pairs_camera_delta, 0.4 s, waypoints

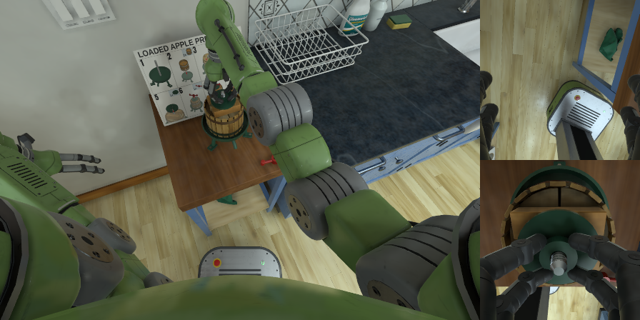R -57 -221 729, 1 48 88, 92 -35 18, 20, tips 18 -20 146, 18 16 145, -18 15 145, -18 -15 145. L -484 51 617, 4 33 94, 87 -48 14, 126, tips 18 74 147, 18 -74 147, -18 -74 147, -18 74 147. Base. Head 0 62. Camera 1561, 0 -47 -88

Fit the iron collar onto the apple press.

R: position x=+0 y=+0 z=+1 rotation rx=+0.0 ry=+0.0 rz=+0.0 grip=+5 thumb thumb_x=+0 thumb_y=+0 thumb_z=+1 index index_x=+0 index_y=+1 index_z=+2 middle middle_x=+0 middle_y=+2 middle_z=+2 ring ring_x=+0 ring_y=-2 ring_z=+2 | L: position x=+0 y=+0 z=+0 | base forward=+0 left=+0 turn_left=+0.0
